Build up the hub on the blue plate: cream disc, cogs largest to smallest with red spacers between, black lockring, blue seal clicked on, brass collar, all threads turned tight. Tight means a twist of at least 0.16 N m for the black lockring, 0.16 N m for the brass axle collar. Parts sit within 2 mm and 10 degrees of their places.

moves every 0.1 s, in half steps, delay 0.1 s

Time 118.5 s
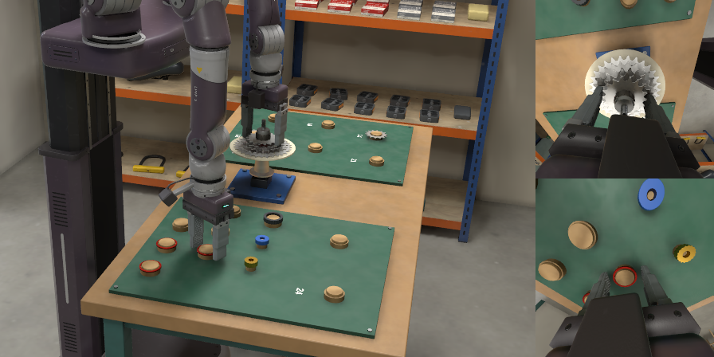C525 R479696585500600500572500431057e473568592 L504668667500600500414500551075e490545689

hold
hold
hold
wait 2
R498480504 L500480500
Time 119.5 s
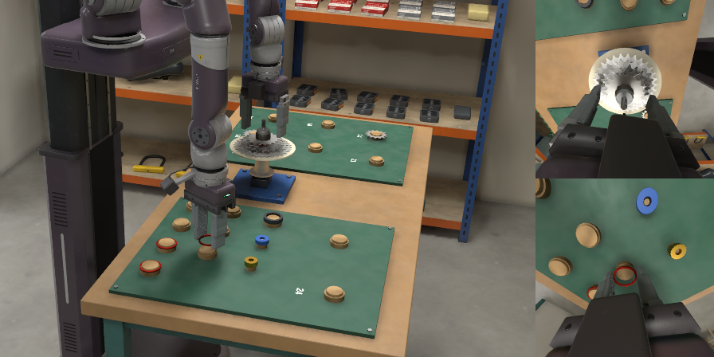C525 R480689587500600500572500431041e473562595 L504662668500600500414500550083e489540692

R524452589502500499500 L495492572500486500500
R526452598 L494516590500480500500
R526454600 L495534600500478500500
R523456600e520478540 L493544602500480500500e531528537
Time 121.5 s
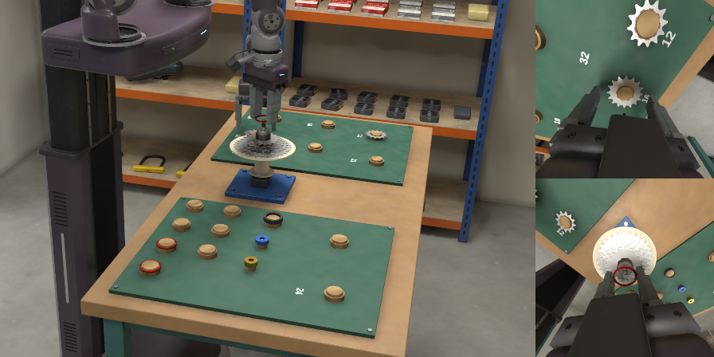C525 R505658668500600500572500430041e486532664 L500690740500600500400500502083e503563740

R498508501
hold
hold
hold
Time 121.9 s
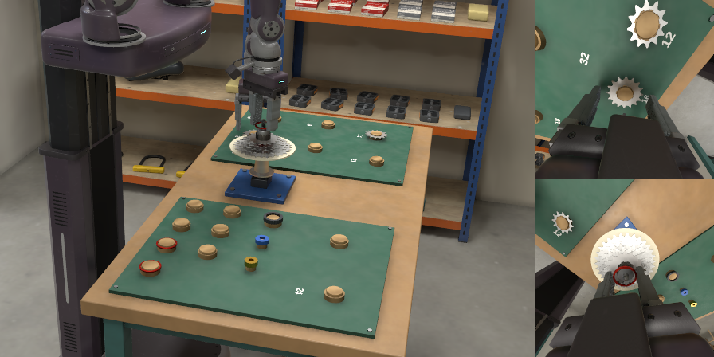C525 R505661668500600500572500430041e488535664 L500690740500600500400500502083e503563740

hold
hold
R496498495 L497498497
R496498495
L497498497
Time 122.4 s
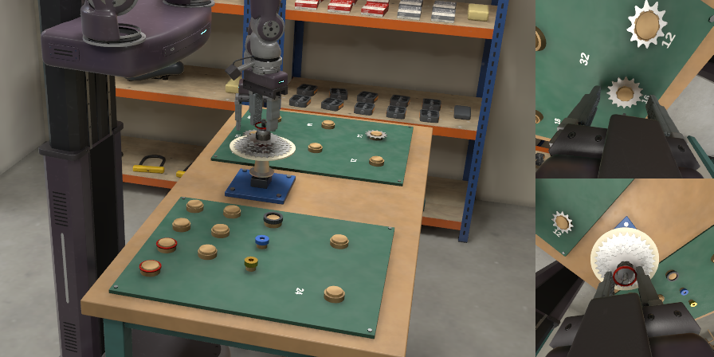C525 R505661668500600500572500430041e488535664 L500690739500600500400500502083e503563739

hold
hold
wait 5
R496504498 L497502500
R496508498 L498508501e511510501
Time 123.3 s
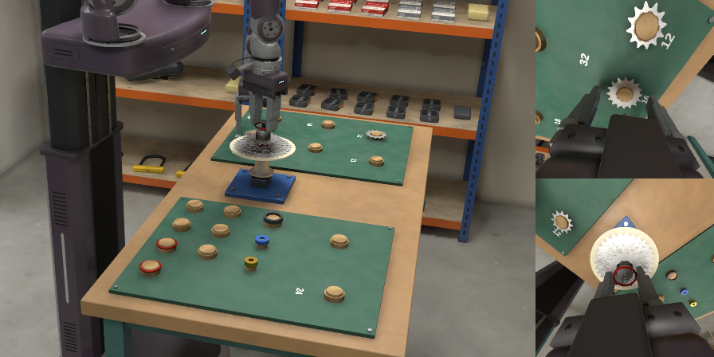C525 R505661668500600500572500430041e488535664 L500690739500600500400500502083e503563739

R499510498 L497510503e518512503
R500508500 L498508501e517510502
R497508500 L498508501
R496508498 L496506501
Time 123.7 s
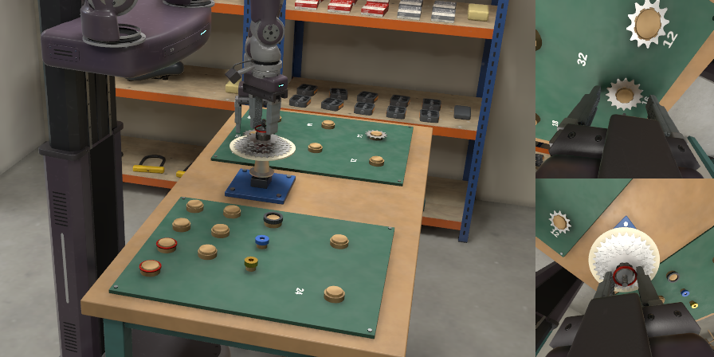C525 R505663668500600500572500430041e489537664 L500692740500600500400500502083e507566740

R496510498 L496506501e513508500
R497510500 L497506500e517510499
R497514500 L499506498e512508498
R499516498 L500504500
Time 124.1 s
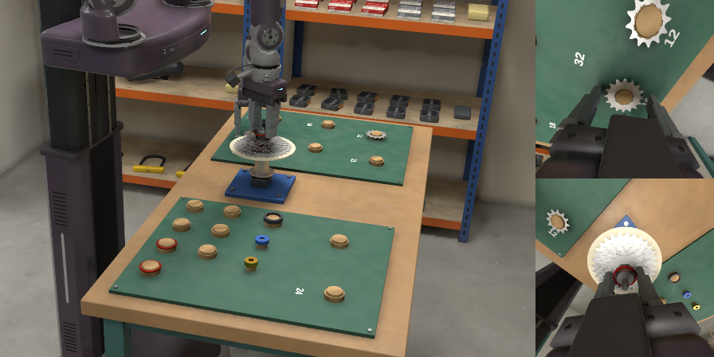C525 R505665668500600500572500430041e490539664 L500694740500600500400500502083e509567740

R499512498 L497502500
hold
R497500500
hold
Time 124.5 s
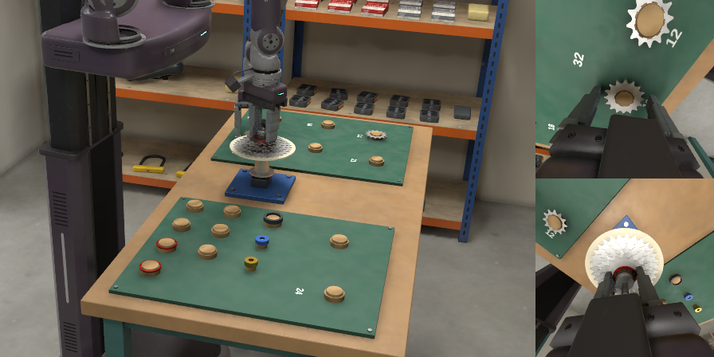C525 R505667668500600500572500430041e491541664 L500695740500600500400500502083e509568740

R497500500500500500516 L499498498500498500473
hold
hold
hold
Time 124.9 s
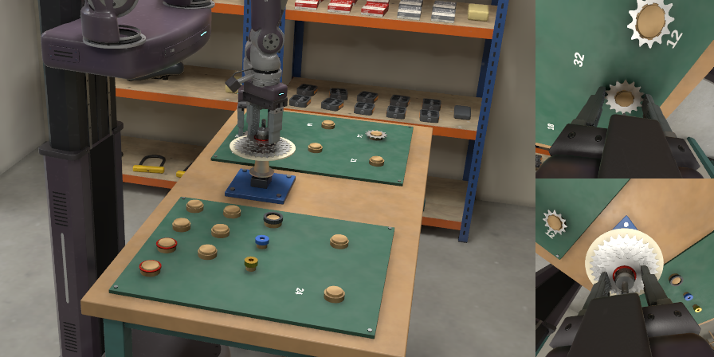C525 R505667668500600500572500430056e491541664 L500695740500600500400500501067e509568740

hold
hold
R496484498 L497480500
R496464498 L499462496
R497444500 L499452480
